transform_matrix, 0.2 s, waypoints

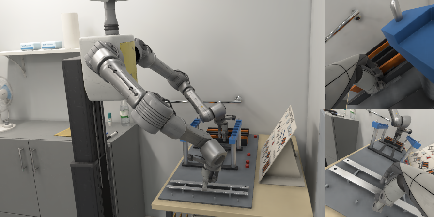R 463 -162 37, -20 2 -98, 10 99 0, 18, tips 16 26 122, 17 75 124, 7 47 81, -11 44 71. L 531 431 46, 0 1 -100, -11 -99 -1, 3, tips 17 -40 134, 24 -59 135, 7 -59 135, -11 -58 132. Base. Camera 578 -1435 687, -21 95 -23, 98 20 -6
right matrix: -0.973 0.105 -0.205 0.463 0.102 0.995 0.024 -0.162 0.206 0.002 -0.978 0.037; gripper: 0.018; thumb: 0.016 0.026 0.122; index: 0.017 0.075 0.124; middle: 0.007 0.047 0.081; ring: -0.011 0.044 0.071
left matrix: 0.994 -0.112 0.002 0.531 -0.112 -0.994 0.013 0.431 0.001 -0.013 -1.000 0.046; gripper: 0.003; thumb: 0.017 -0.040 0.134; index: 0.024 -0.059 0.135; middle: 0.007 -0.059 0.135; ring: -0.011 -0.058 0.132
base: 0.000 0.000 0.000

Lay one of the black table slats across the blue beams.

right gripper: 0.019; thumb: 0.015 0.026 0.122; index: 0.017 0.076 0.124; ring: -0.011 0.043 0.071
left matrix: 0.994 -0.112 0.000 0.531 -0.112 -0.994 0.004 0.431 0.000 -0.004 -1.000 0.071; gripper: 0.000; thumb: 0.017 -0.060 0.126; index: 0.023 -0.049 0.131; middle: 0.006 -0.053 0.132; ring: -0.011 -0.054 0.130
